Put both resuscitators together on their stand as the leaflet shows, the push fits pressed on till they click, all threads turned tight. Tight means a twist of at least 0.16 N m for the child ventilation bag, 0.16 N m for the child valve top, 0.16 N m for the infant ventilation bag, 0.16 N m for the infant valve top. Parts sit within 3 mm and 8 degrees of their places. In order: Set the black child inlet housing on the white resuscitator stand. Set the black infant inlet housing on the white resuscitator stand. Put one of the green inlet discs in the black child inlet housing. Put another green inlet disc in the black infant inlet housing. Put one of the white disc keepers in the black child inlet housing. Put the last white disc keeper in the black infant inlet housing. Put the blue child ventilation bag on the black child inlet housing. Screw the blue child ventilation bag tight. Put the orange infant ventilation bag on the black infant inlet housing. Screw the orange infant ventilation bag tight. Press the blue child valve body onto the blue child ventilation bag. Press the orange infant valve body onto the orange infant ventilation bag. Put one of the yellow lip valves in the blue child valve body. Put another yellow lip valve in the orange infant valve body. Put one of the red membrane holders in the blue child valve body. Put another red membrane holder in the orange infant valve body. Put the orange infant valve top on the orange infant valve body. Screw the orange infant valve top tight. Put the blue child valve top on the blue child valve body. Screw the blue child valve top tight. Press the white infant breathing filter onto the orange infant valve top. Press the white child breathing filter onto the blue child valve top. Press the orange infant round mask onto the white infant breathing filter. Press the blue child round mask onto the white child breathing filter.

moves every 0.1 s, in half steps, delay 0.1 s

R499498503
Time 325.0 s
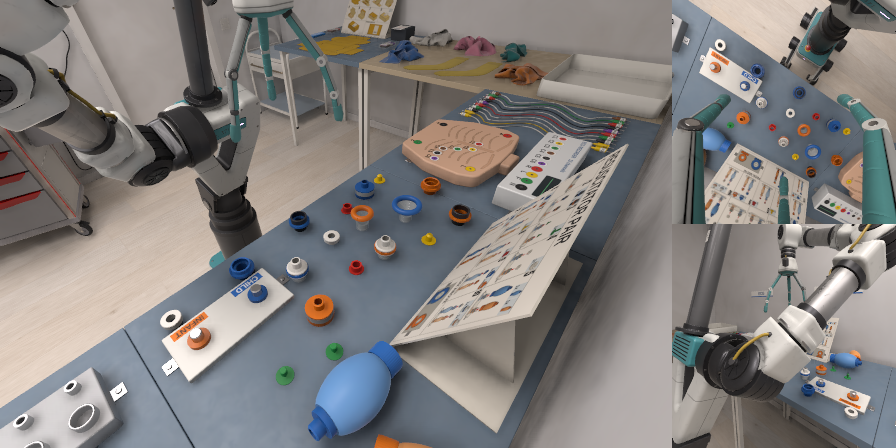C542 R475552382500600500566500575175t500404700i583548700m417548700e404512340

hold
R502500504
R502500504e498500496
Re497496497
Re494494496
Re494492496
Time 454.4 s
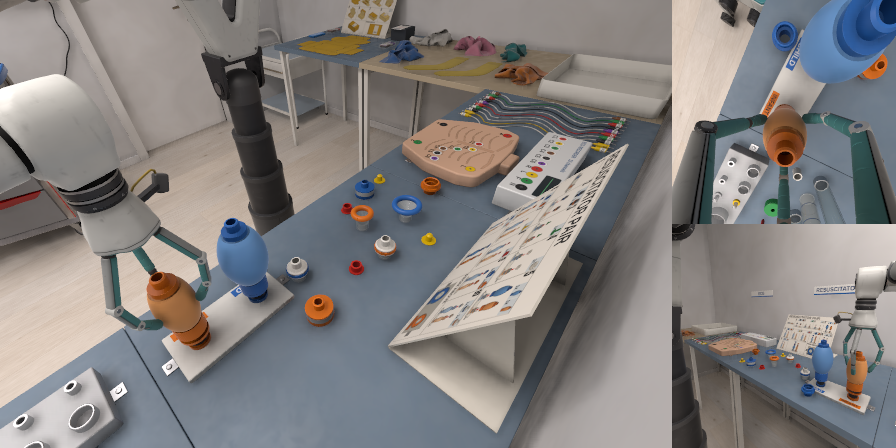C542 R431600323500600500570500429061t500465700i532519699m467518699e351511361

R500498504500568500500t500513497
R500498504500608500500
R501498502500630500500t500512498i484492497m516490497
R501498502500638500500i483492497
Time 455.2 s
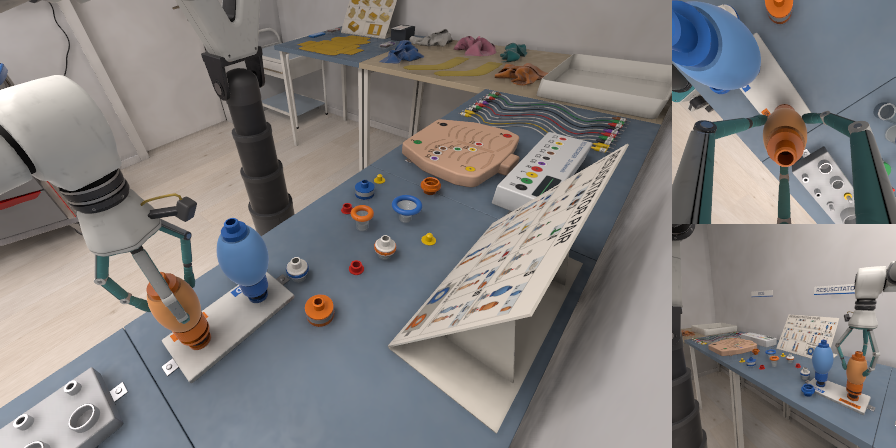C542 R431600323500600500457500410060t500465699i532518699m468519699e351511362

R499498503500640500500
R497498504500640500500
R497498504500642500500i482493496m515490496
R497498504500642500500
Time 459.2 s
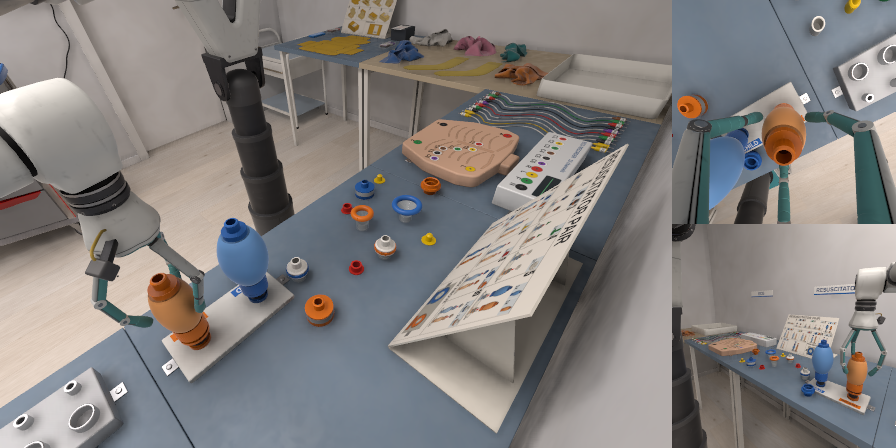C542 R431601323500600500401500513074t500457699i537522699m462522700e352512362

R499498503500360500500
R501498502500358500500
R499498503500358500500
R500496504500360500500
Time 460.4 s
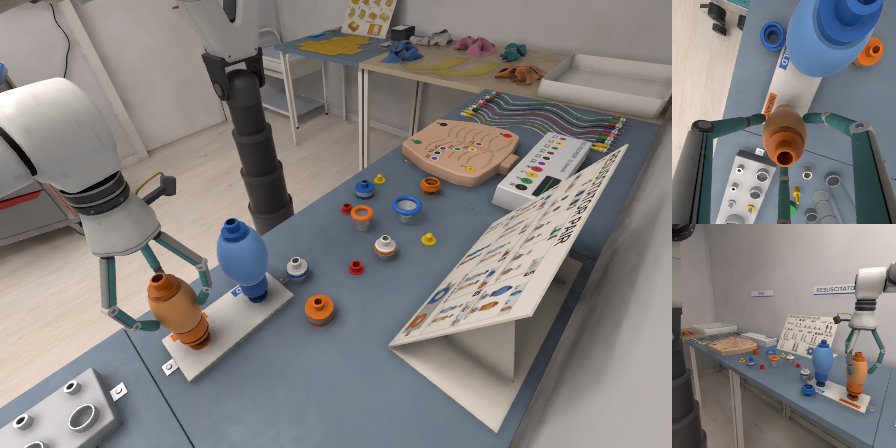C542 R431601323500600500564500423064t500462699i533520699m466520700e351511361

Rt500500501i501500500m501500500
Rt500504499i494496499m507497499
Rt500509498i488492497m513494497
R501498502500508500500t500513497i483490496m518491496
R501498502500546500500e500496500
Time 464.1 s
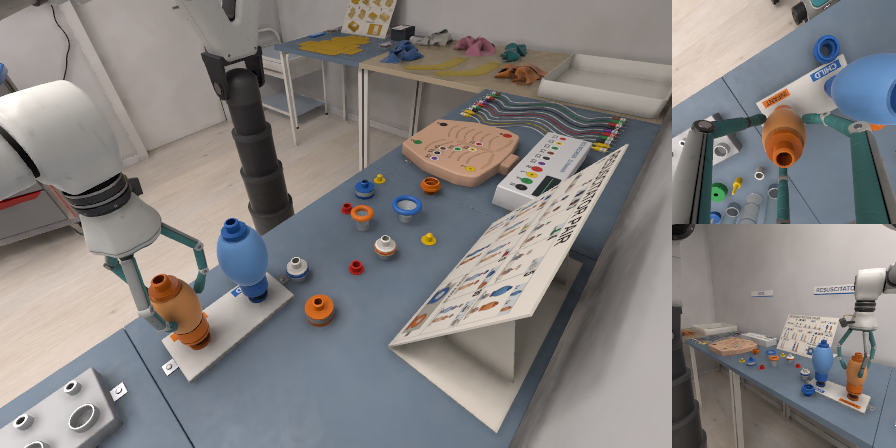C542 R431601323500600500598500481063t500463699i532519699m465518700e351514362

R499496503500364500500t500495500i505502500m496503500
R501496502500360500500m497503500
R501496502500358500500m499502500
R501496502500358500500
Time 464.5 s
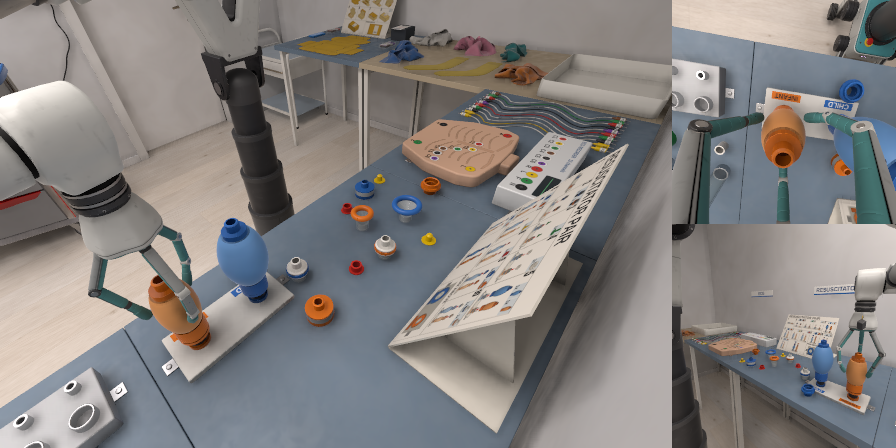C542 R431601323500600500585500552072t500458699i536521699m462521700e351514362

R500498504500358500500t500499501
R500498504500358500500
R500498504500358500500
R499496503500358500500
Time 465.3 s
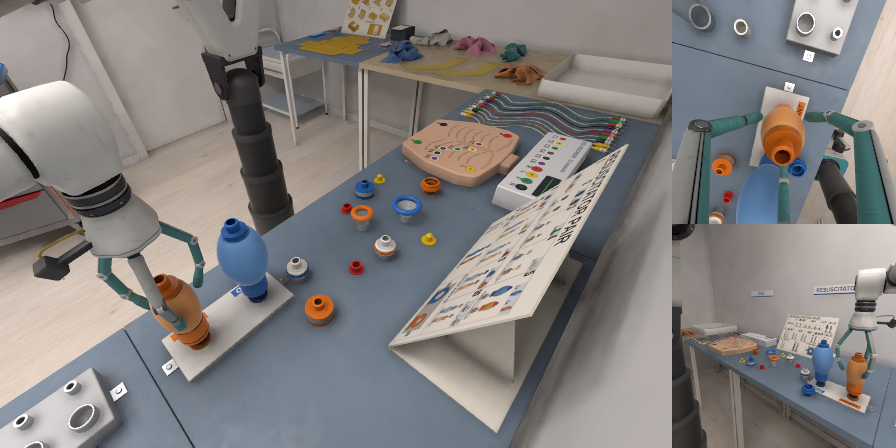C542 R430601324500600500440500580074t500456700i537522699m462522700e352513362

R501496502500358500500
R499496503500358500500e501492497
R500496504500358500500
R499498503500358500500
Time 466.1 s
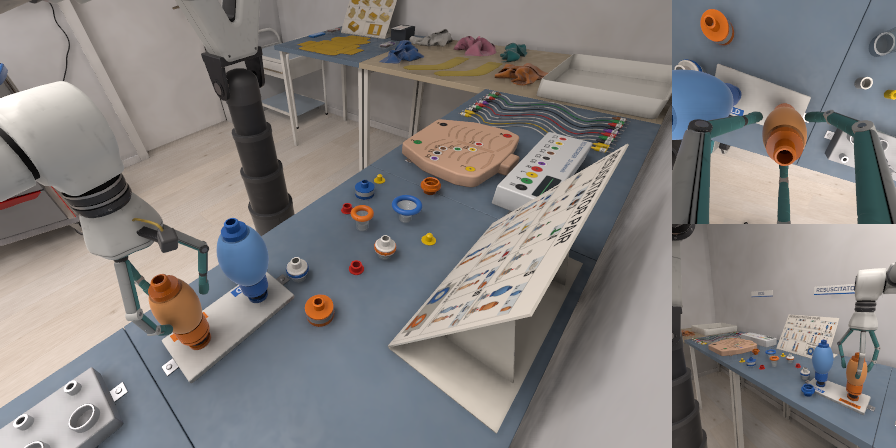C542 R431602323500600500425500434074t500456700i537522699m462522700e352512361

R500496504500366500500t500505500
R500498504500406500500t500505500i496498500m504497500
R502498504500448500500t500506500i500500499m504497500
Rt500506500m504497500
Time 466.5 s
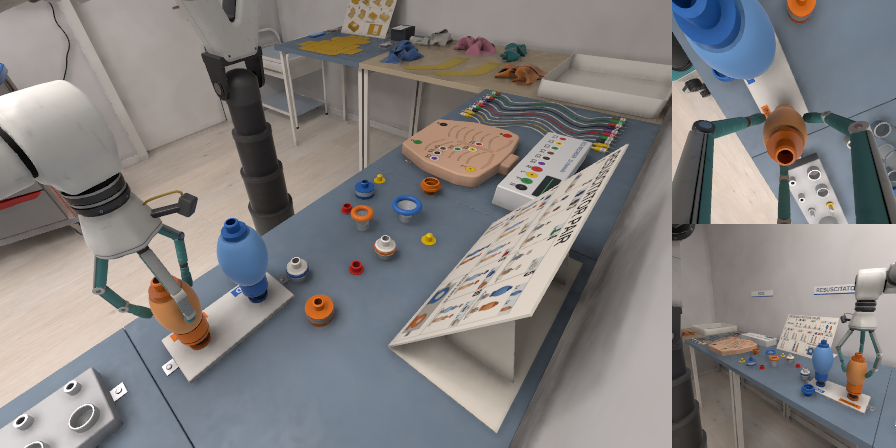C542 R431601323500600500491500400064t500462700i534520700m467519700e352511361

Rt500503499i496497499m504499499
R499498503500500500500t500506498i488493498m510495498
Rt500511497i482490497m516491496
R499498503500526500500t500513497i482490496m518491496
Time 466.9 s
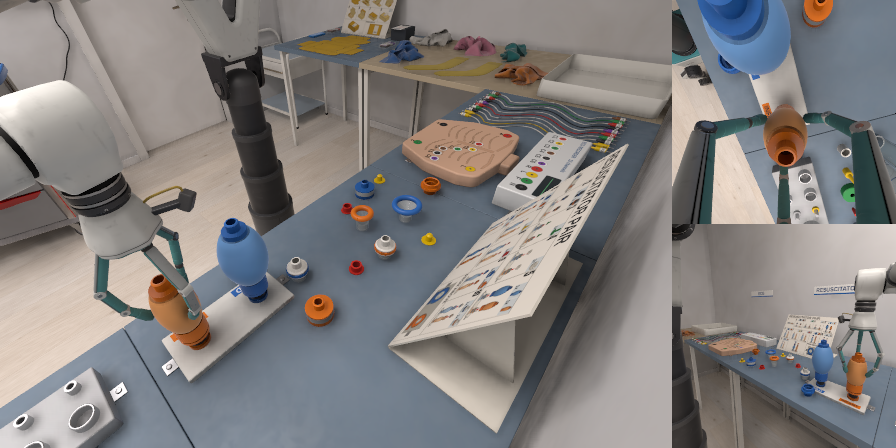C542 R431601323500600500499500400062t500464699i533520699m467519700e352511361

R499496503500568500500
R499498503500608500500
R499498503500630500500i482492497
R499498503500638500500i482493497m516490496
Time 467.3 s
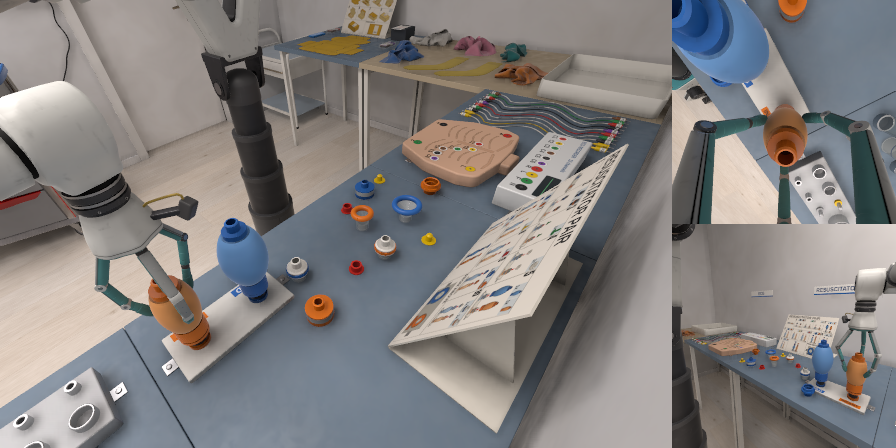C542 R431602324500600500469500405060t500465699i533518699m469519699e351511361

R499498503500640500500
R499498503501640502500
R499498503501640502500i481493496
R497498504501640502500
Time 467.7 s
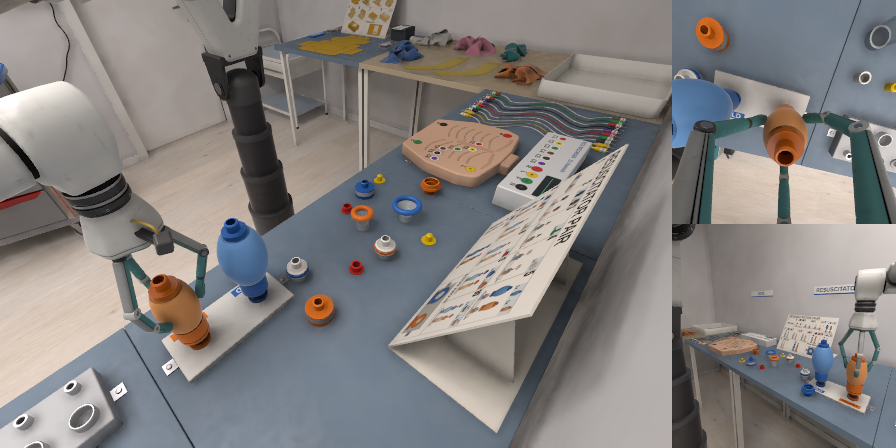C542 R431602323500600500410500457060t500465699i533519699m469518699e352512362

R497498504500640500500
R497498504500640500500
R497498504500640500500
R498498505501642502500e499494498
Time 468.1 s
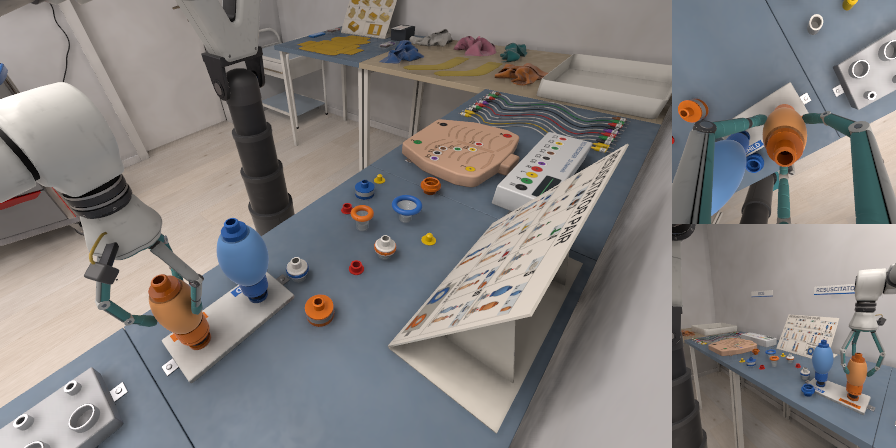C542 R431602323501600500407500536060t500465699i532519699m468518699e352513362

R498498505501642502500
R498498505501640502500
R496498506500640500500
R498496505500640500500m517493496
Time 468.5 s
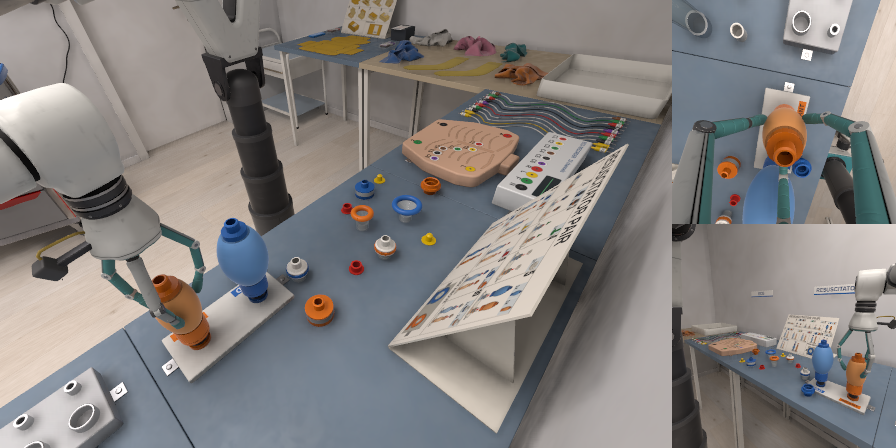C542 R431602323500600500463500593060t500465699i532519699m468517699e352512361

R499496507500640500500
R499498507500620500500
R499498507500584500500
R499496507500552500500
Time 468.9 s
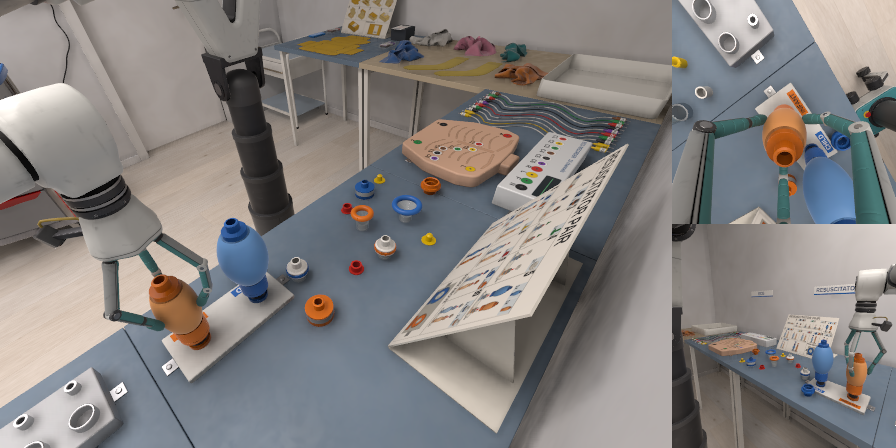C542 R431602323500600500541500591060t500465699i532519699m468518699e351512362

R499496507501532502500
R499496507501526502500
R501496506500524500500i482495497m517491496
R499496507500522500500
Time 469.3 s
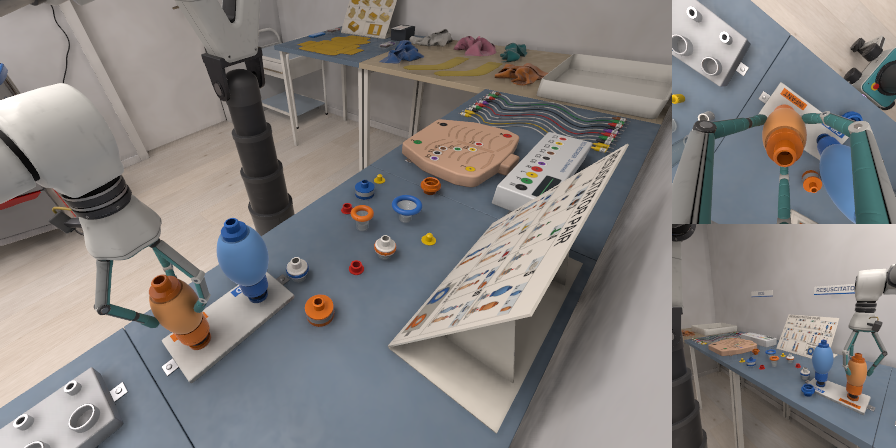C542 R431602323500600500563500578060t500465699i532518699m468519699e352513362

R499496507500516500500
R499496507500512500500
R501496506500510500500t500512498i481496497m516489496
R499496507500510500500
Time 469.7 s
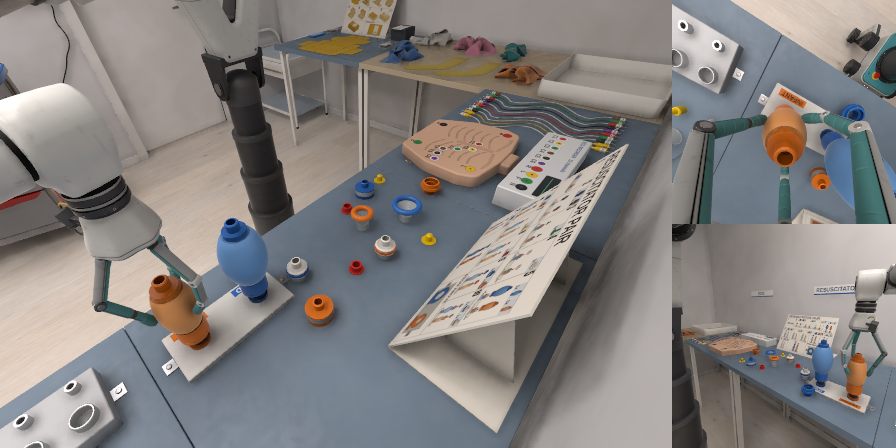C542 R431602323500600500570500571060t500465699i532518699m469520699e351513362

R500496504500498500500
hold
hold
hold
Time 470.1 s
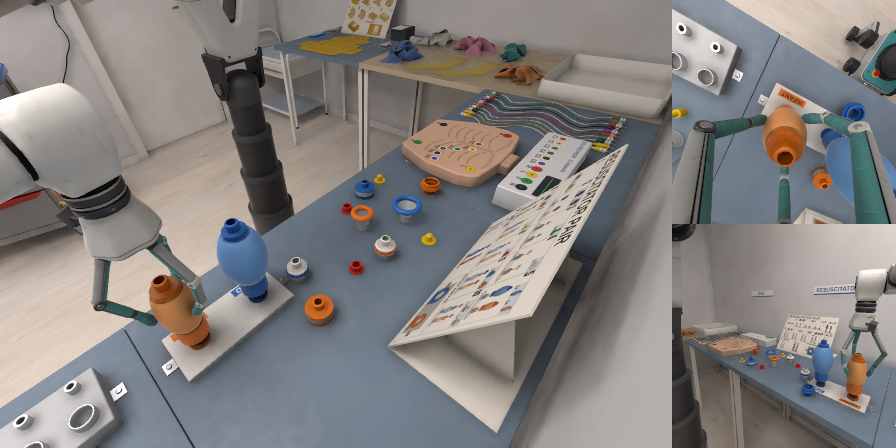C542 R431602323500600500571500570060t500465699i532519699m468519699e351513362

hold
Rt500507499i489498498m509494498
Rt500501500i499500500m501499500
Rt500499500i501500500m499501500
R500492504t500499500i501501500m499501500
R499472503t500498500i502501500m499501500
R499448503t500498500i502502500m498501500
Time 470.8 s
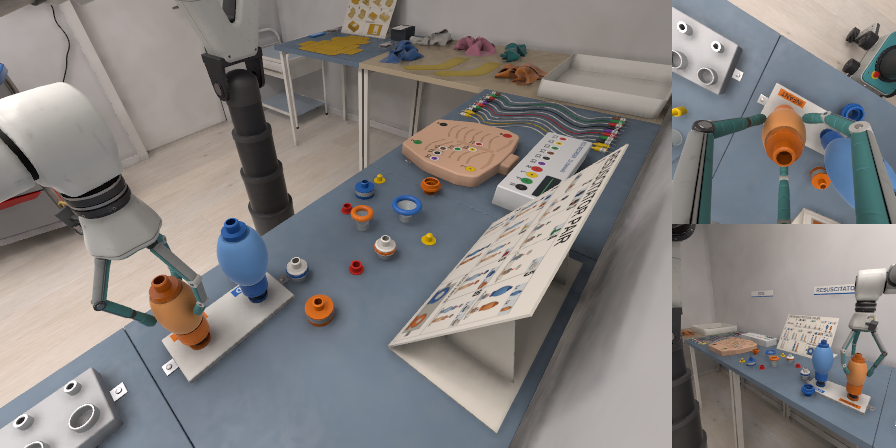C542 R431602323500600500571500571064t500463699i533520699m466520700e351513362

R500426504t500492500i506503500m495503500
R499420512t500502500i498498500m503498500
R491432531i496497500
R484452556500498500500t500505500i496497500m504497500
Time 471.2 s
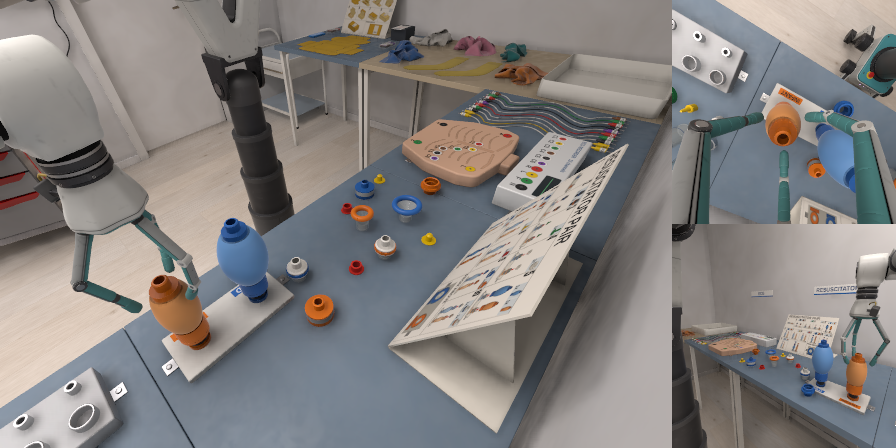C542 R430590324500600500571500571068t500460699i535521700m465520700e350509362

R476476589500492500500
R471492614500486500500t500505500i493496499m507496499
R470506630501478502500t500502500i498499500m502499500
R475514636503474501500t500505499i494496499m506497499
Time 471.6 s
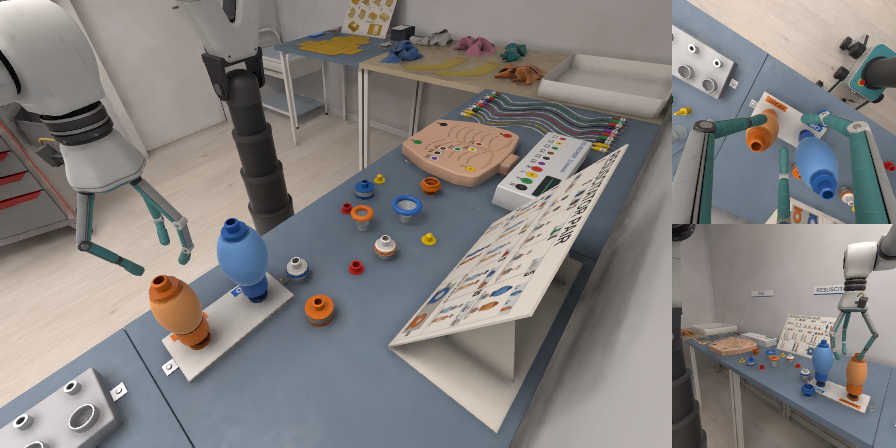C542 R426587338500600499567501574055t500466699i529517699m471517699e343501365

R492522630503472501500t500499500i502501500m498501500
R513528617502472499500
R543538588502474499500
R566548558503476501500
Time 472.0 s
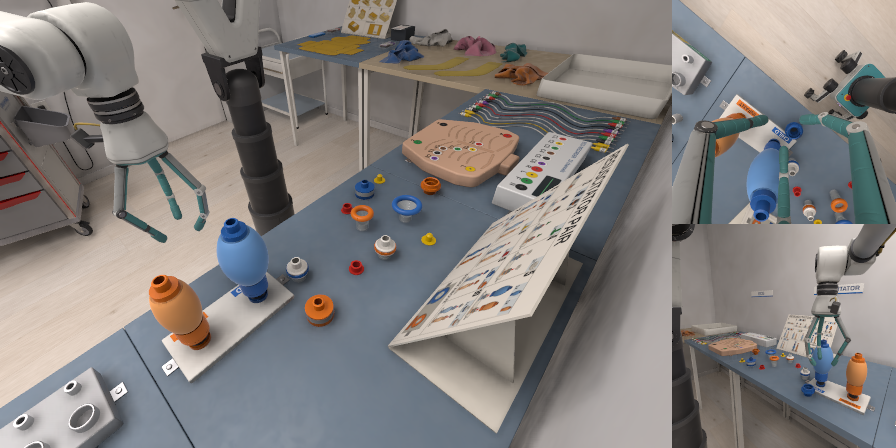C542 R425591359500600499554501584056t500466699i530517699m470517699e339496368

R581568526501480502500
R582588507500482500500
R564606498
R541610497500494500500
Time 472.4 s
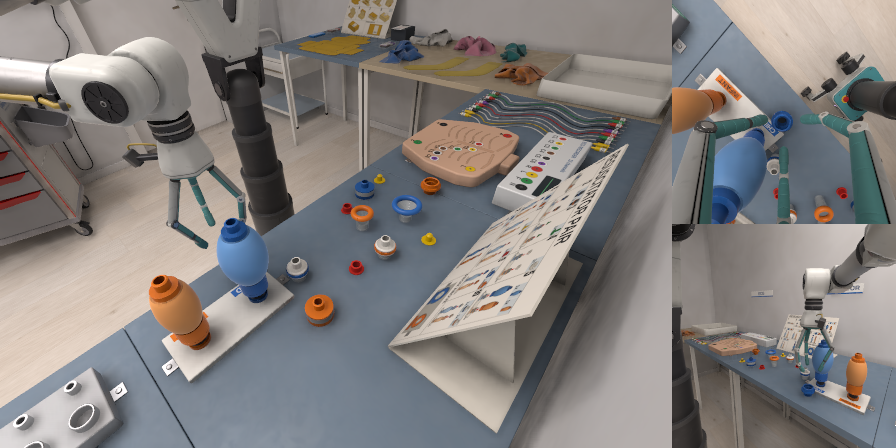C542 R438603363500600500544500590057t500465699i530517699m470517699e349513363

R520596499
R509574500
R504544503
hold
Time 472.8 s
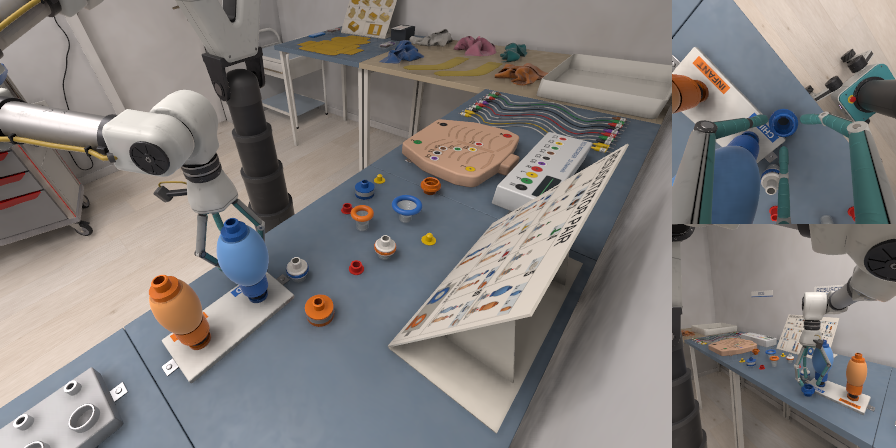C542 R442619363499600501542500591057t500465699i530517699m470517699e356524363

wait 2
R499498503
hold
R499502503t500501500i499500500m501500500
R499512503t500506499i493496499m507496499e497494499
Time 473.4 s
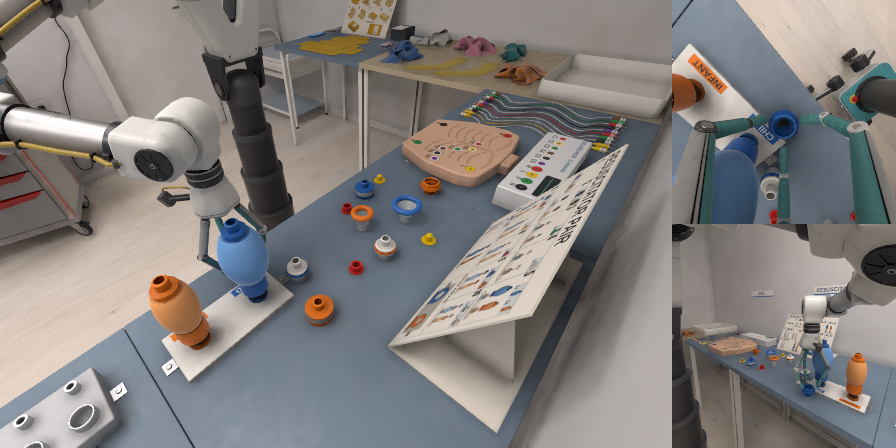C542 R442621363500600500542500591057t500465699i530517699m470517699e356526363

R499518503t500502500i499499500m501500500
R499518503t500504501i497498501m503498501
Rt500503501i497499501m503499501
R499504503t500505500m504498500
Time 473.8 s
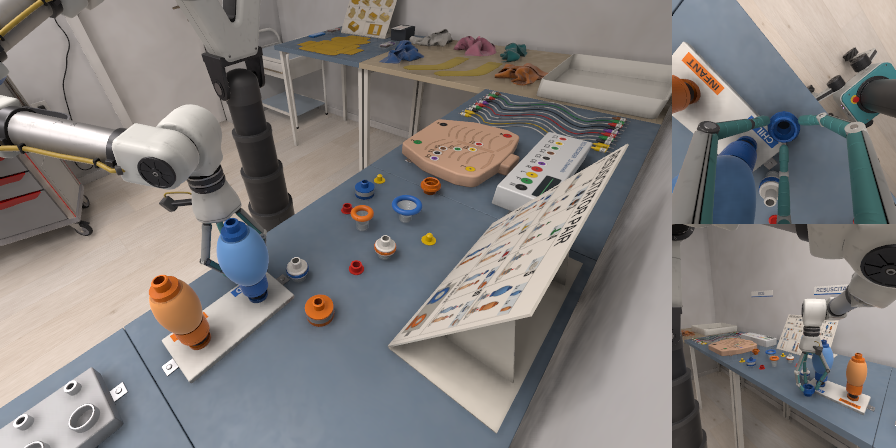C542 R442624363500600500542500591049t500470700i527515699m473515699e357526363

Rt500506500i496498500m504497500
Rt500505500i496497500m504497500
Rt500501500i496497500m500499500
Rt500502499i498499499m502498499
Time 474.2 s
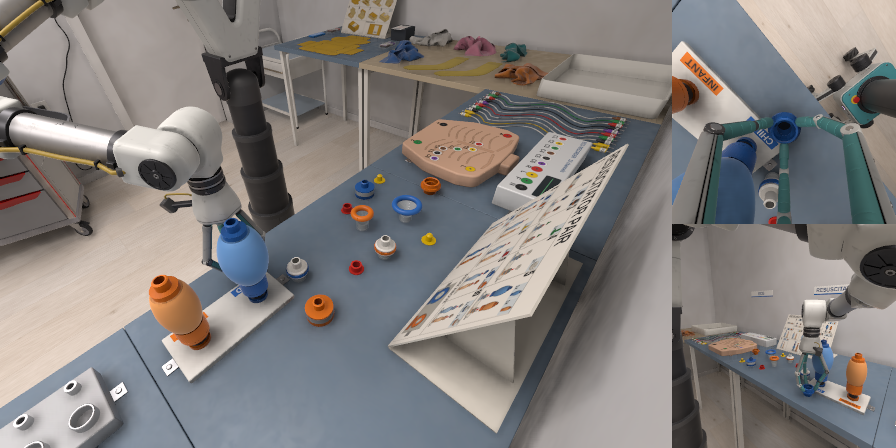C542 R442624363500600500542500591039t500475700i523513700m477514700e357526363

Rt500509497i491495497m510494497
Rt500514496i486492495m517491495
R502486504
R502464504i486491495
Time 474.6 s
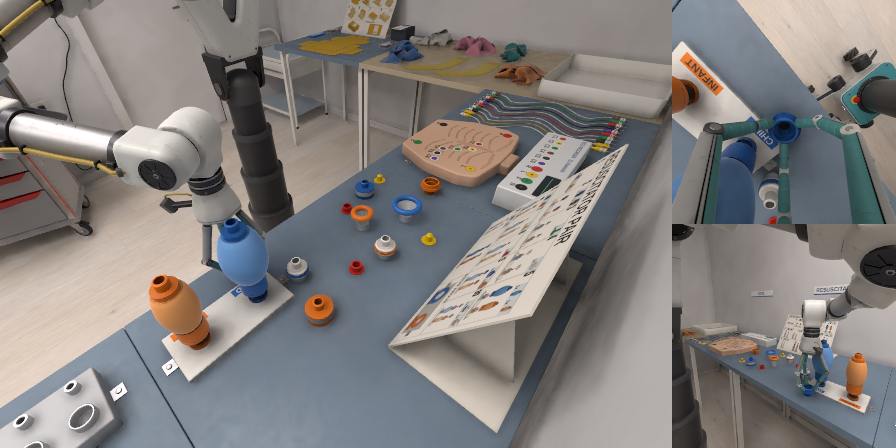C542 R442624363500600500542500591037t500477699i521513699m478513699e357526363

R499434503
R496406500m515490495
R492388497
R485376492
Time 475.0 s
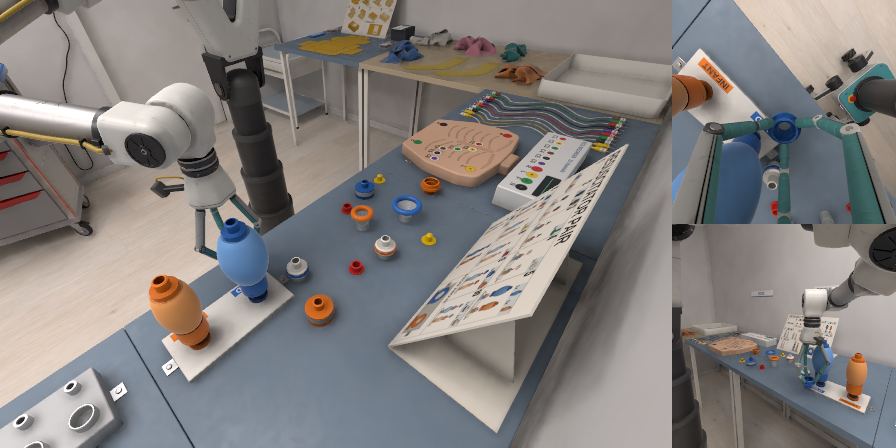C542 R441613363500600500542500591037t500477699i521513699m478513699e355522362

R477372485
R468374478
R459382467
R452392455500500500500
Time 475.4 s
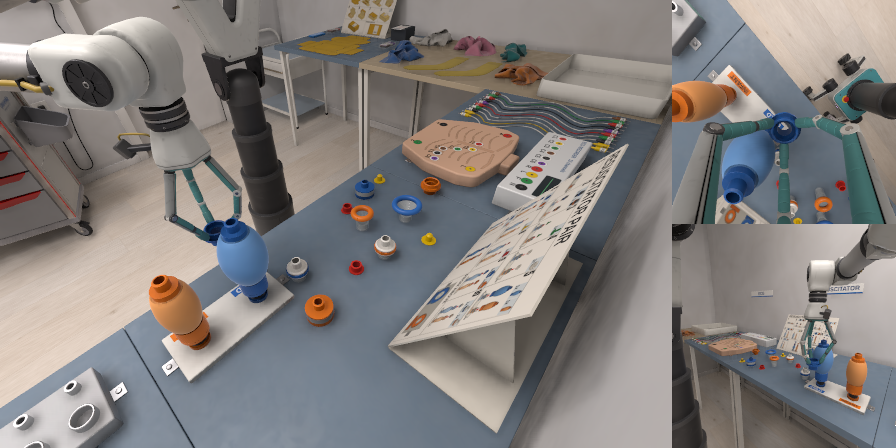C542 R437592359500600500542500591037t500477699i521513699m478513699e350511362

R461402450
R483412453
R517420460
R552424471
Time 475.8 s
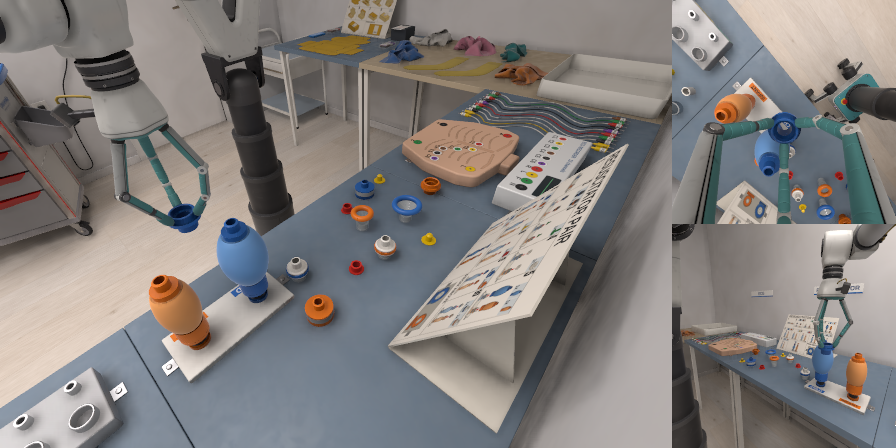C542 R432576351500600500542500591037t500477699i521513699m478513699e344501365

R579430480
R594442490
R590464496
R575492502
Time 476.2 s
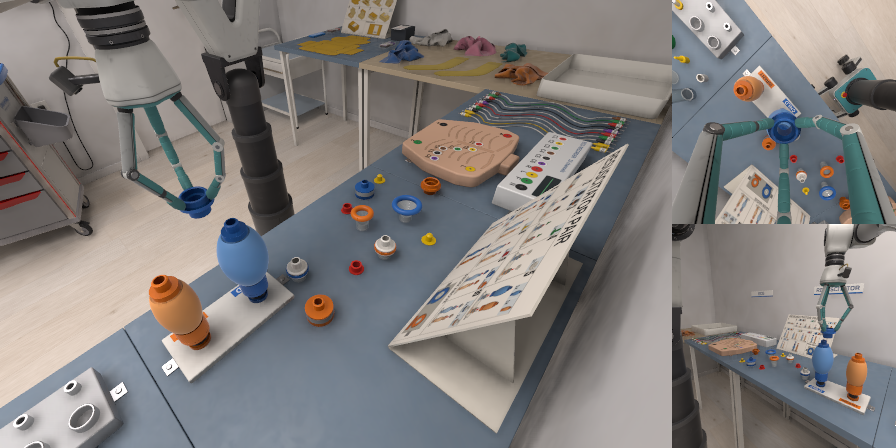C542 R444565347500600500542500591037t500477699i521513699m478513699e356510359

R551516503
R529534503
R513532503
R504522503
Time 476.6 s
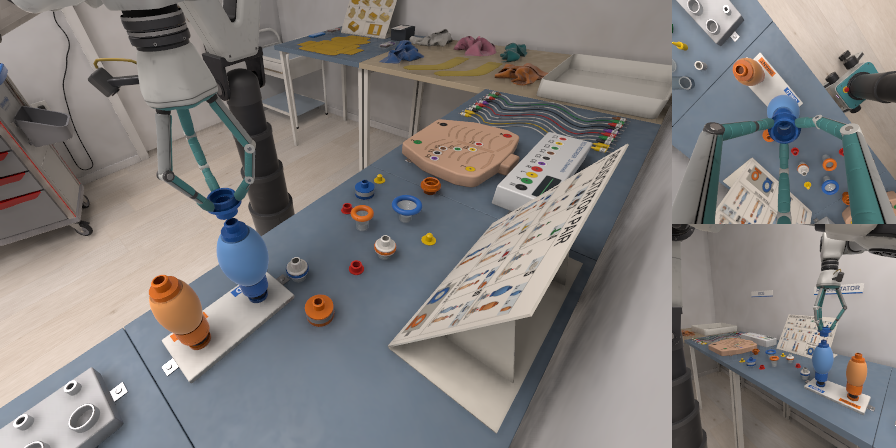C542 R453568347500600500542500591037t500477699i521513699m478513699e367516355

hold
hold
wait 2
R500500504
R500504504
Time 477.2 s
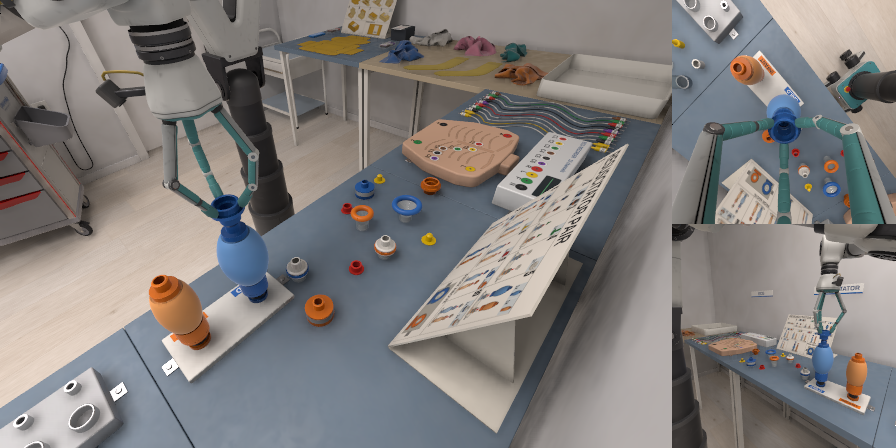C542 R453570347500600500542500591037t500477699i521513699m478513699e367517355

R500508504
R499510503
R499512503
R499512503
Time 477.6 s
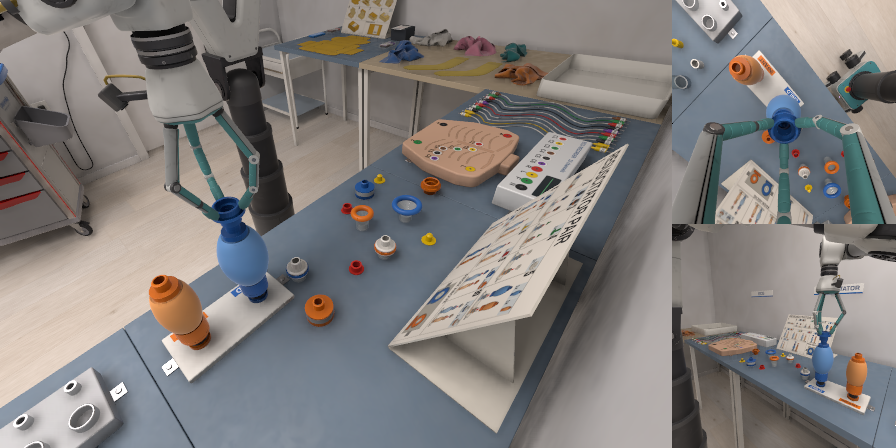C542 R453572347500600500542500591037t500477699i521513699m478513699e367517356

R500512504
R500512504
R500512504
R500512504
